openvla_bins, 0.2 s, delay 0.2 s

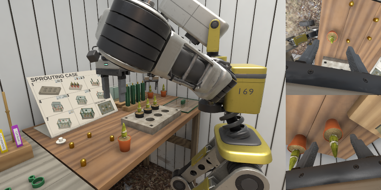R 63 -54 1307, -2 83 56, -99 5 -11, 75. L -95 5 532, 2 97 25, -79 -13 60, 64. Base. Camera 1156, -2 -97 -25

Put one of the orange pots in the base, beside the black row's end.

128 135 131 128 128 128 173 128 128 128 128 128 128 148 128 128 128
